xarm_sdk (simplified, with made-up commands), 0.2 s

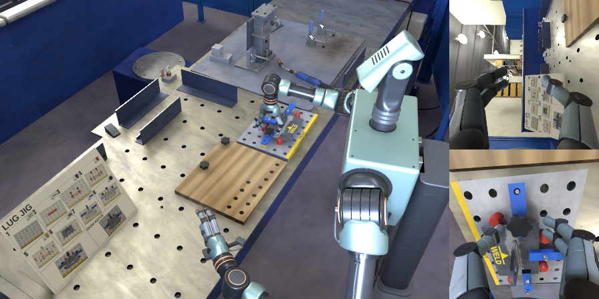R 448 -502 65, 0 0 -100, 97 -25 0, 62, tips 0 -41 145, 12 38 146, -12 39 147. L 501 199 256, 65 -76 2, 5 2 -100, 55, tips 0 37 145, 12 -35 146, -12 -35 146. Base. Camera 168 953 1283, 24 -70 -67, -96 -29 -3
right.set_servo_cartesian([448.3, -501.9, 65.2, -179.9, -0.1, 75.3])
right.set_gripper_position(419)
right.move_thumb(0.0, -40.7, 145.4)
right.move_index(11.5, 38.3, 146.2)
right.move_middle(-11.5, 38.8, 146.9)
left.set_servo_cartesian([500.6, 199.0, 255.6, -89.1, 2.8, -139.1])
left.set_gripper_position(371)
left.move_thumb(0.0, 36.7, 145.4)
left.move_index(11.5, -35.5, 146.3)
left.move_middle(-11.5, -35.5, 146.3)
base.move(0.0, 0.0, 0.0)

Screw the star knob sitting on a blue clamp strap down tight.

right.set_servo_cartesian([448.2, -502.0, 66.0, -179.9, -0.1, 75.3])
right.set_gripper_position(421)
right.move_thumb(0.0, -41.2, 145.4)
right.move_index(11.5, 38.6, 146.3)
right.move_middle(-11.5, 38.7, 147.0)
left.set_servo_cartesian([500.5, 199.3, 255.6, -89.1, 2.8, -139.1])
left.set_gripper_position(374)
left.move_index(11.5, -35.8, 146.3)
left.move_middle(-11.5, -35.8, 146.3)
base.move(0.0, 0.1, 0.0)
